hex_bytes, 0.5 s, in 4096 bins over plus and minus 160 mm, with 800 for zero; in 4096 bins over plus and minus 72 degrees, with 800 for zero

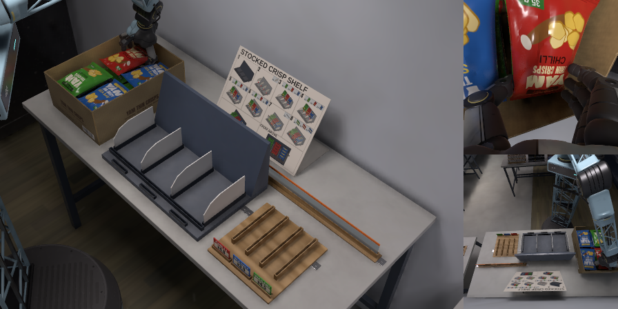R -361 1382 1891, -24 94 25, -66 -35 67, 93, tips 0 -58 176, 30 59 178, 0 58 178, -30 57 178. Base. Camera 1472, 0 72 70, 100 0 0

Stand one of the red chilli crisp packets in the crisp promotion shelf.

7FB8478168208008015178007C380280080E7F88008287EB800834802800800800
